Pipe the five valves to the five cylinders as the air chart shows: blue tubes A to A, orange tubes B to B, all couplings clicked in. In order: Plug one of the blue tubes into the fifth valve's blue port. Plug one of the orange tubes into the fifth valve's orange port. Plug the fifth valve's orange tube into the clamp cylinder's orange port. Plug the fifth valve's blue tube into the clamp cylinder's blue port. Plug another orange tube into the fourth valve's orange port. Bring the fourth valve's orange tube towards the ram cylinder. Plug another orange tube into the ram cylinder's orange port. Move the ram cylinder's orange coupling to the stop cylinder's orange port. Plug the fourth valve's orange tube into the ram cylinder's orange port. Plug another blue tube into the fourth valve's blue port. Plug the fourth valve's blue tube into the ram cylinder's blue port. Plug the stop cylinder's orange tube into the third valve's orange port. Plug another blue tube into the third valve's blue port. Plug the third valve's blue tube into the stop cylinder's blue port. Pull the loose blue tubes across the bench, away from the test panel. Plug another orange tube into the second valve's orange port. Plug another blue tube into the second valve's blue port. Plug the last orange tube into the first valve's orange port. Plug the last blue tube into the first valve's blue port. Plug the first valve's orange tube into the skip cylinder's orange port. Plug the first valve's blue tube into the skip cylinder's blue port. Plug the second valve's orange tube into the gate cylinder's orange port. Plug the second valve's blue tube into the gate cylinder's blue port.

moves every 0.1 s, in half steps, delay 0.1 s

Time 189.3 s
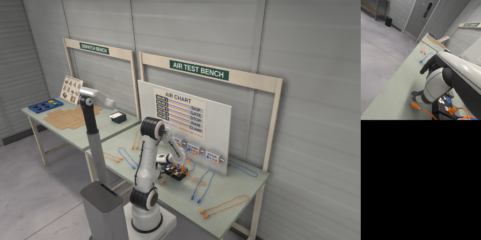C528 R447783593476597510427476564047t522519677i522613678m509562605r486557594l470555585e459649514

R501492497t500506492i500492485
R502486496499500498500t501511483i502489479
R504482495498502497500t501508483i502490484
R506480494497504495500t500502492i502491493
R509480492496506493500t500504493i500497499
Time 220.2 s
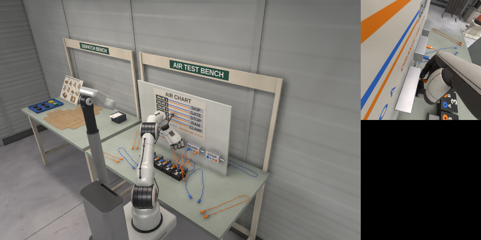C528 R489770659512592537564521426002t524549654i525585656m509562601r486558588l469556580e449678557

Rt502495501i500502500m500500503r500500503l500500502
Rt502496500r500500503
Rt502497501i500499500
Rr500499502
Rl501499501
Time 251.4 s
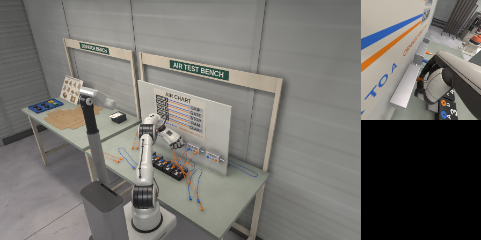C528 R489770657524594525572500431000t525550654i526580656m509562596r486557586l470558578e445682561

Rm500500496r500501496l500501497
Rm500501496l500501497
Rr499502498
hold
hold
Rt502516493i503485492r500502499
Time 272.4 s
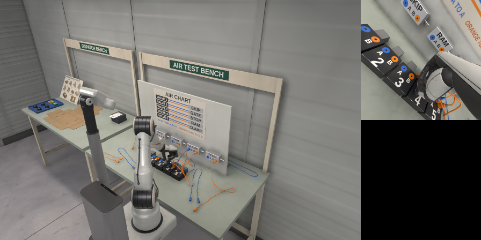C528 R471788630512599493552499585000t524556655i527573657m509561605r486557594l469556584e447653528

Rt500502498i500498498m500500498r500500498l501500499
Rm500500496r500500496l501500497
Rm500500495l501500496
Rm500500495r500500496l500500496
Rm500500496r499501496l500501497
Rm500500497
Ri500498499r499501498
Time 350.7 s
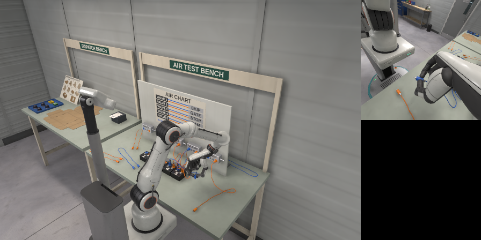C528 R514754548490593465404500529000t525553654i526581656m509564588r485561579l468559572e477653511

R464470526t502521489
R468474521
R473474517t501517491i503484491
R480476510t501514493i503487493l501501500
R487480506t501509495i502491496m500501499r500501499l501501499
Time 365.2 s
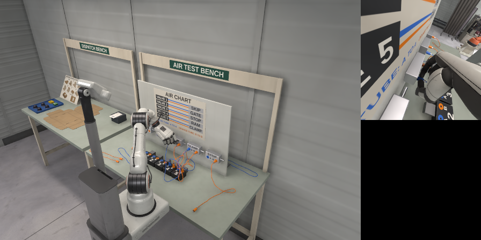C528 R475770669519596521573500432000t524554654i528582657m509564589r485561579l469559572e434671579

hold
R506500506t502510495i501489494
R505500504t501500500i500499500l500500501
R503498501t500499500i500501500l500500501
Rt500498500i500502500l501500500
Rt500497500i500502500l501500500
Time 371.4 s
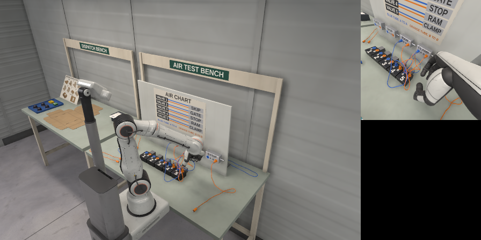C528 R502751580468594513542502591013t524542655i525591657m509562605r486557594l470555585e427644511

R523518440497462502500
R522522443497462502500
R522526443498462504500
R522530443498462504500
R522532445498462504500
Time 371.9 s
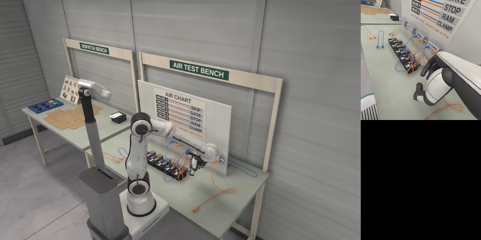C528 R509757562465594501506501600013t524542655i525591657m509562605r486557594l470555585e446644515

R520536446498462501500
R519538449498462501500
R518542448497462502500
R518546450497464502500
R518552450498462501500
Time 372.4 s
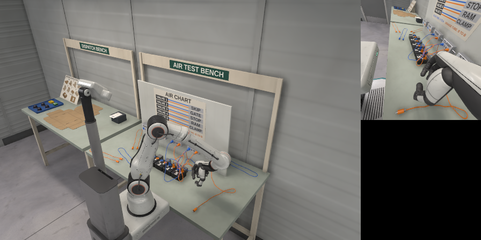C528 R515767548466593489472501596013t524542655i525591657m509562605r486557594l470555585e465649517

R517554453498462501500
R516564454497464502500
R514570455498466501500
R511572462498470501500
R509568473497476499500
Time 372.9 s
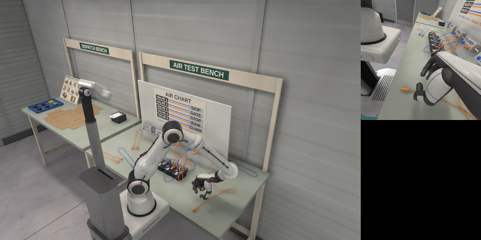C528 R519784535470593480442499582013t524542655i525591657m509562605r486557594l470555585e483658518

R505556482499484498500
R502540492499492498500
R499522496
R499512498
hold
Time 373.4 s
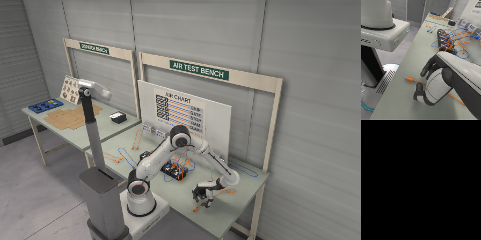C528 R521796531471593476435500576013t524542655i525591657m509562605r486557594l470555585e492665519

hold
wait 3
R497500502
R495500503
hold
hold
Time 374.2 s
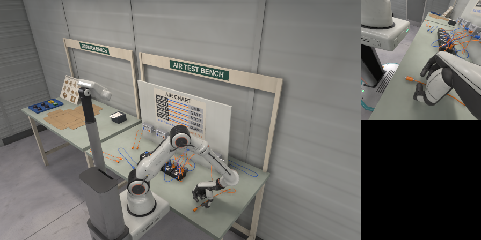C528 R521796532472593476435500576013t524542655i525591657m509562605r486557594l470555585e492665519

hold
R483500489500494500500
R469504477500490500500
R465510475500490500500
R472516480500492500500
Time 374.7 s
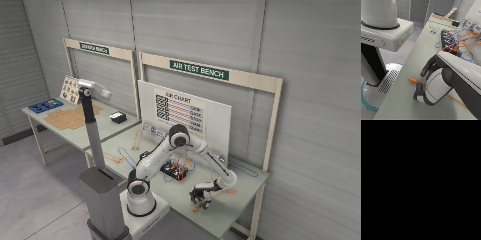C528 R517797529473593475432500573013t524542655i525591657m509562605r486557594l470555585e491664519

R480520487500494500500
R487524492
R493518497
R499514498
R500506500
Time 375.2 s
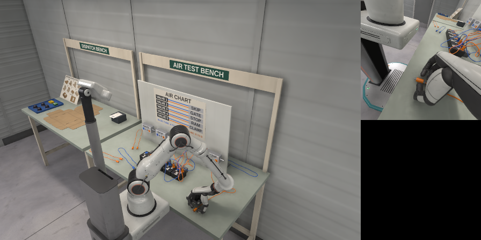C528 R513803526474593473429500570013t524542655i525591657m509562605r486557594l470555585e492665518

R497504499
R497502499t500499500
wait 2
Rt500504500i500495500
hold
Rt500504500
Rt500503500i501495500
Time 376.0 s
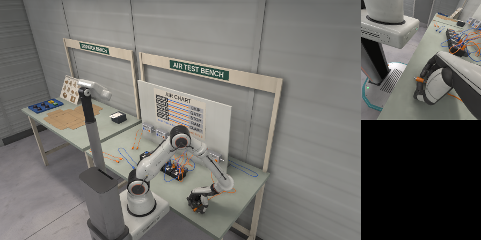C528 R513803526474593474429500570007t525545654i525587656m509561605r486557594l470555585e492665518

hold
Rt499502500i500496500
Rt499503500i500496500
Ri500496500
Rt500499500i501495500
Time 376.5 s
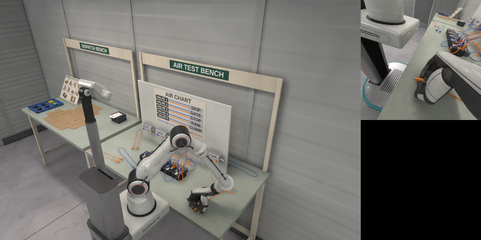C528 R513803526474593474429500570002t525549654i526582657m509561605r486557594l470555585e493665518

Rt500502499i500497498m500500499r500500499l500501499
Rt501507497i501494496m500500496r500500496l501501497
Rt501511496i501492495m500499495l501501496
Rt501509497i501494497m500500495r500500496l501501496
Rt501506499i501496499m500500495r500500496l501501496
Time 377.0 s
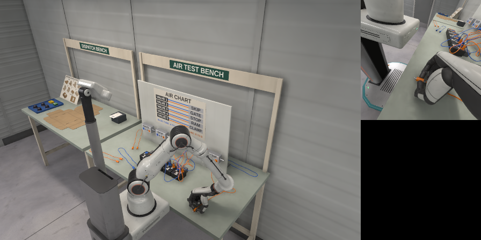C528 R513803526474593474429500570000t525550654i526579656m509561602r486557591l470556582e493665518

Rt500504499m500500495r500500496
Rm500500496r500501496l500501497
Rt501506498i501494497m500500496r500501496l500501497
Rt501507497i501493496m500500496r500501496l500501497
Rt501508497i501492496m500500496r500501496l500501497
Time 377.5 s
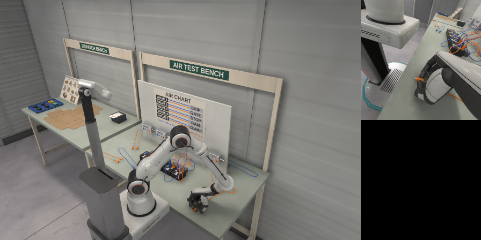C528 R513803526474593474429500570000t525550654i526580656m509561594r486558584l470558576e493665518

Rt501509496i501491495m500501497l500501497
Rt501506498i501495498m500502498r499501497
Rt501507497i501494497m500502498r499502498
Rt501504499i501496499
R498498501t501507497i501493497m500501500r500502500
R498492501t501510496i502491495
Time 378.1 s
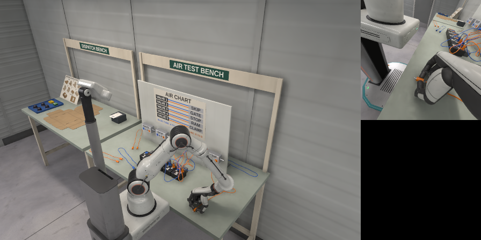C528 R513803526474593474429500570000t525550654i526580656m509564589r486560580l469559572e493665518

R499484498t501509496i502491495
R499476498t501510496r500501499
R498468501i501491496m500500499
R498460501
R499458498
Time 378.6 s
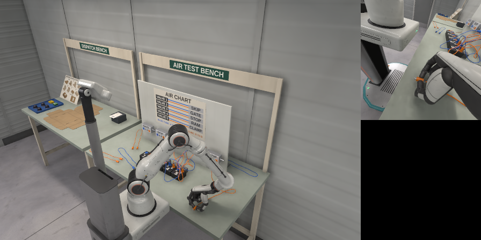C528 R513798526474593474429500570000t524551654i526580656m509564589r486561580l469559572e489663518

R499466498t502510496i502490495
R500476500t502513495i502488494
R498488501t502515493i503486492
R500494500t502511496i502489495l500501499
Rt502509496i502491495
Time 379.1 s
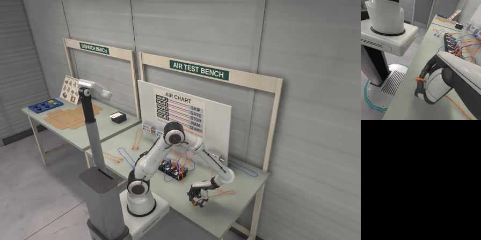C528 R513791526474593474429500570000t525551654i526580656m509564589r486561580l469559572e485659518

hold
Rl501500500
hold
R497490502499498498500
R494476506495498496500
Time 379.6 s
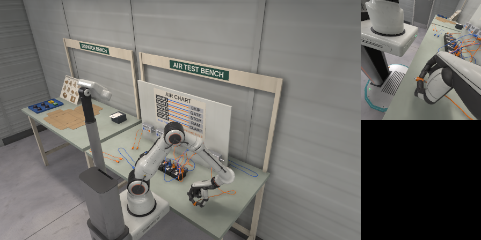C528 R513790526474593473429500570000t525551654i526580657m509564589r486561579l469560572e485659518

R489462512488494493500
R481456522482490490500
R476456530476488489500t502511495i502489494
R474456534472486490500t501514494i502487493
R471460533469486489500t502516493i503485492
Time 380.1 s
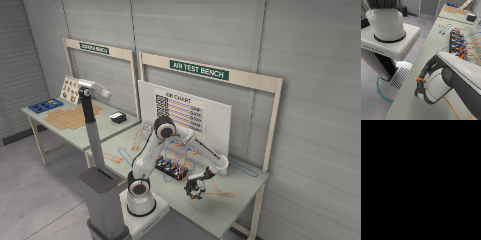C528 R509780530485589457424517562000t525551654i526580657m509564589r486561579l469560572e474653522

R471464536470486486500t502518491i503483490
R471466536472486482500t503519490i503481489
R469468537474486481500t503515492i501484491
R470470534475486480500t502512494i499488493r499500499
R471472536477486479500t502510495i499490495m500500499
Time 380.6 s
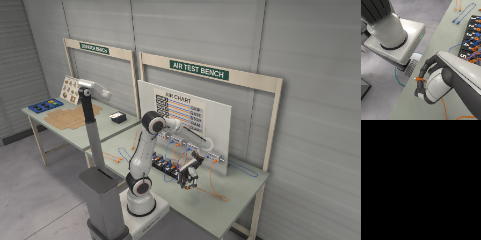C528 R503770539505575434421544543000t525551654i528579656m509564589r486561579l469560572e460648528

R469474537480488477500t502512494i501488494
R470476534481488474500t503515493i503487493m499500500
R470476534484486472500t502511495i502490495
R470478534486486471500i502490494
R471480536490486470500t502509496i501491495m501500500
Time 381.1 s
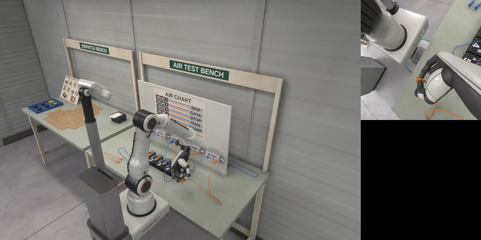C528 R497763547528558424430567525000t525551654i527579657m509564588r485561579l469560572e449646530

R471482536492486469500t502512494i501489494
R470482534495486467500t502511495i502490495
R470482534498486468500
R468484535501486468500t502514493i502487493
R470486534503488467500t503516492i503485491
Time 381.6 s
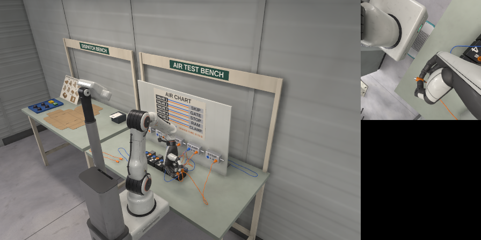C528 R489756558556538426454588510000t525551654i526579657m510564588r485561579l469560572e441645529

R471486536507488467500t503518491i503484490
R472488535510488467500t503520490i504482489
R472490535513488468500t503521490i504481489
R472490535515488469500
R472490535518488472500
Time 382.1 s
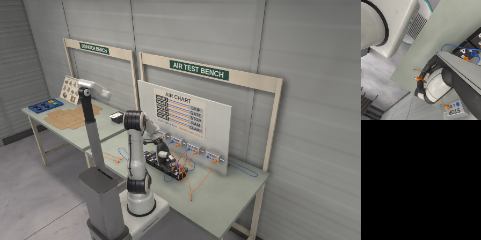C528 R483753568572523434480597513000t525551654i526579656m510564588r485561579l469560572e436644527

R472492535520490472500
R474492536523490473500
R476494537524490475500
R475494538525490476500
R476496537526492478500
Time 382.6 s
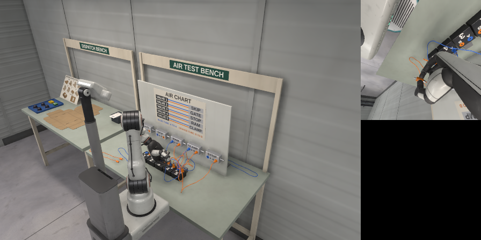C528 R475750580583514446506594534000t525551654i526579656m510564588r485561579l469560572e433644527

R476498537530492480500
R477498539531492482500
R479498537532492484500
R480500539532492484500
R480502539532492486500
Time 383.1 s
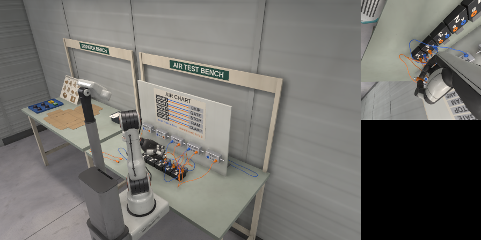C528 R469749592589512456519578560000t525551654i526579656m510564588r485561579l469560572e430645529

R481504541534492490500
R482504543535494492500
R485506543535494492500
R486508545536494493500
R486510545536494496500
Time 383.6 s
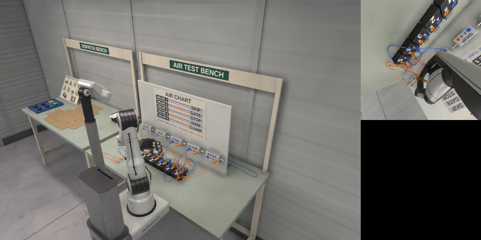C528 R464751603592516464522555581000t525551654i526579656m510564588r485561579l469560572e426646533

R487512546535492499500
R490514547535492499500
R492516546536494500500
R493518548535494503500
R496522548535494503500
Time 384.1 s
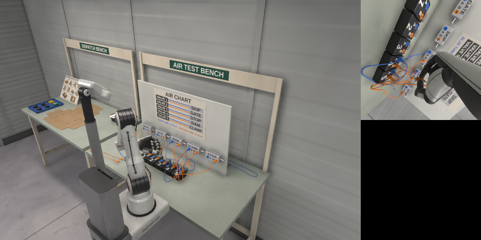C528 R460755618594526476519521596000t525551654i526579656m510564588r485561579l469560572e422648540

R498526552535494506500
R498528549532494505500
R499530543528494506500
R502530532519494504500
R503526519511496502500
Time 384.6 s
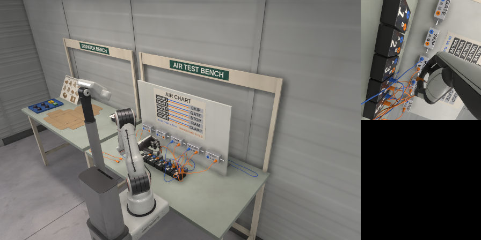C528 R459763631593535488515495599000t525551654i526579656m510564588r485561579l469560572e419653551

R502518511
R502510503501498502500t504519490i503483490
R502504499t503514493i502487493r500501499
Rt502510495i501491495m500501499l500500499
Rt502509496i501492496
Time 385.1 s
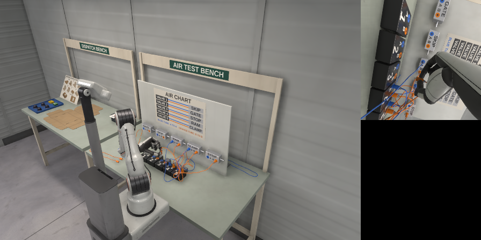C528 R460767635593537491513490599000t525551654i526579656m510564588r485561579l469560571e418655555

Rl500500501
Rm500499501
R502498499499500498500
R502500499
R501514497498500497500r500500501
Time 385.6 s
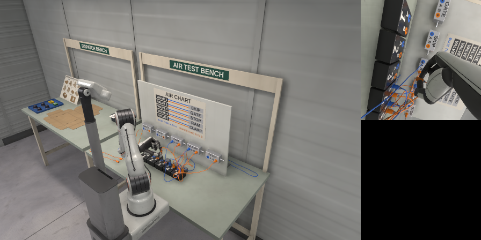C528 R460767635593536491513491599000t526551654i526580657m510564588r486562578l468560572e418655555

R501528497496500493500
R500542500495500492500
R500550500495500492500
R505544497497500495500
R509534496499500496500
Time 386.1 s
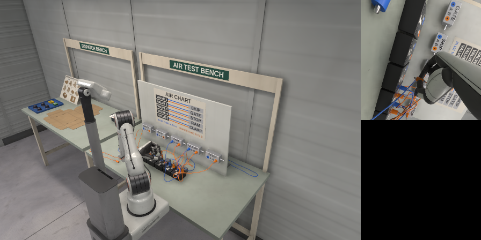C528 R460777635595530489513494599000t526551654i526580657m510564588r486562579l468560572e414662564

R516522495t502511494i502489494
R522516493t501509496i501491496
R524508494
R523504495499500503500i501491495
R514506496
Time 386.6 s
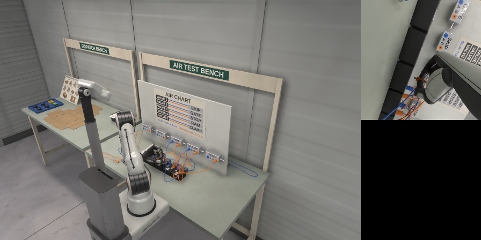C528 R465782634595528489513494599000t526551654i526580657m510564588r486562579l468560572e414666569

R505510497
R502512499
R500508500
R501506497
R501508497
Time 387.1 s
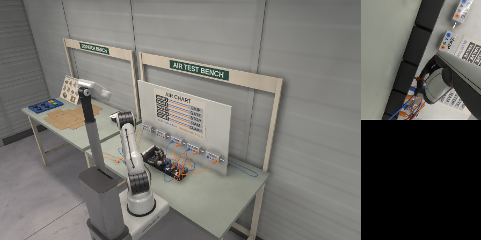C528 R466785634595529489513494599000t526551654i526580657m510564588r486562579l468560572e414667571

R502508499
R503508498t502511495i502489494
R502506496t503513494i503487493l501499500
Rt503515493i503485492
Rt504517492i504483490
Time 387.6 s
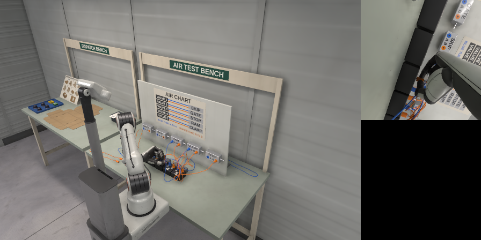C528 R465786634595529489513494599000t525552654i526580657m510564588r486562579l468560572e414668572

Rt504519491i504481489
Rt504519490i501479487
hold
Rt506520489i504481488
hold
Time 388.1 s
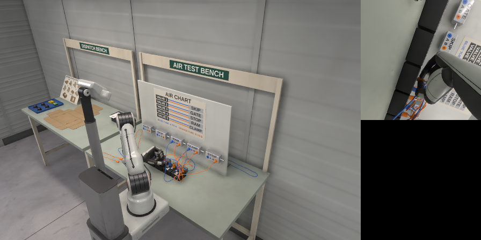C528 R466786634595529489513494599000t523552654i526579657m510564588r486562579l468559572e414668572

R502500499t506518490i504482489
R502504496501500502500t505519489i502480487
R503506493501500504500t506520489i503480488
R504508495501500504500i504481488
R505512492499500506500
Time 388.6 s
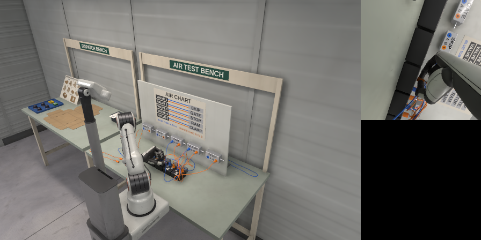C528 R466787634594531490513494599000t523552654i526579657m510564588r486562579l468559572e414668572

R505514492499500506500
R503514491499500506500
R505514490t504519490i504480488
R504512488
R504508488
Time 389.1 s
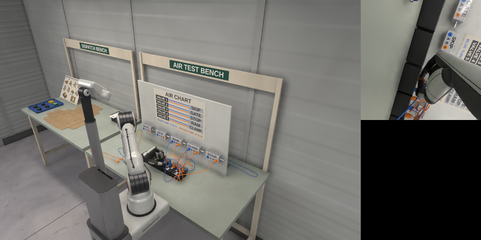C528 R466788634593535490513494599000t522553654i526580657m510564588r486562579l468559572e415667571

R506508487
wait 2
R506510487
R504512488
R503514486
R503514486
R506514487
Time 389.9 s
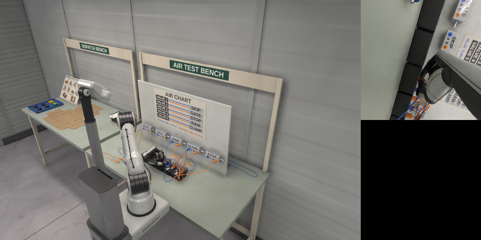C528 R466789634593535490513493599000t521553653i526581657m510564588r486562579l468559572e415667571

R507514488
hold
hold
hold
R505510490t503509496i502488495
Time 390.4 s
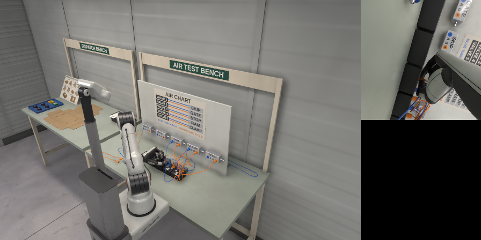C528 R466789634593536490513493599000t521554653i526581657m510564588r486562579l468559572e415667571

R505506492t501500500i500499500
R503504493t500499500i500501500
R504502495t500498500i500501500
R505500497t500497500i500501500
R502498496t500497500i500502500
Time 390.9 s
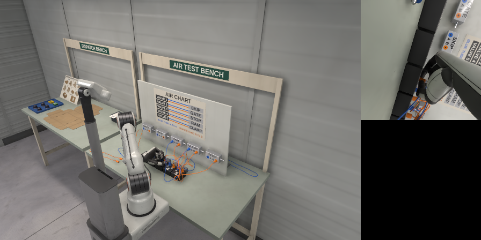C528 R466789634593535490513494599000t521552653i525583657m510564588r486562579l468559572e415667571

R498500497t502490500i499508499m500498506r500497504l501498504
R489500498t503491501i499510499m500497510r500498504
R477500501i499507499m499499512r500497509l501497508
R466496503i500502500m499500509r500499506
R462488503i500498500m499501507
